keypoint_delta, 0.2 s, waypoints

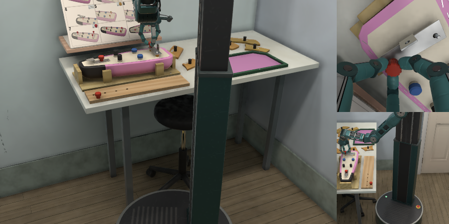R -80 623 1765, 0 100 0, -66 0 -75, 17, tips 0 -16 151, 16 9 151, -14 8 152. Base. Camera 1549, 0 49 87, 100 -1 0

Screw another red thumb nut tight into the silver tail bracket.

R500501500514500490486500511t500528482i465480471m536479469 B500500500
